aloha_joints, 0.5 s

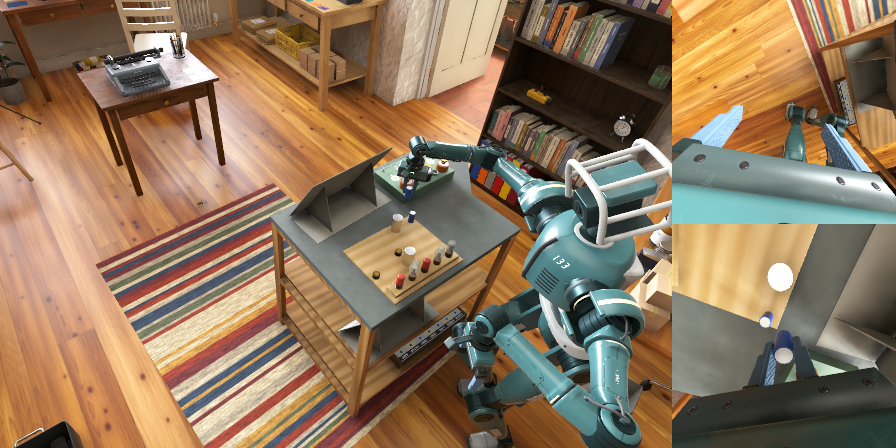R joints 58 74 -48 86 -99 100 116, 436 -500 154, 0 1 -100, 95 -30 0, 24. L joints 111 67 -101 123 -78 93 -124, 366 271 208, 0 0 -100, 0 -100 0, 110. Torso joints 356. Base. Camera 770 847 1282, -3 -71 -70, -100 -1 5
[1.942, 1.165, -1.766, 2.147, -1.369, 1.621, -2.171, 1.00, 1.018, 1.296, -0.840, 1.504, -1.722, 1.752, 2.017, 0.22, 0.356, 0.000, 0.000, 0.000]

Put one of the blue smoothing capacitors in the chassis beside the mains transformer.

[1.942, 1.165, -1.766, 2.147, -1.369, 1.622, -2.171, 1.00, 1.009, 1.426, -0.808, 1.255, -1.701, 1.743, 1.689, 0.18, 0.356, 0.000, 0.000, 0.000]
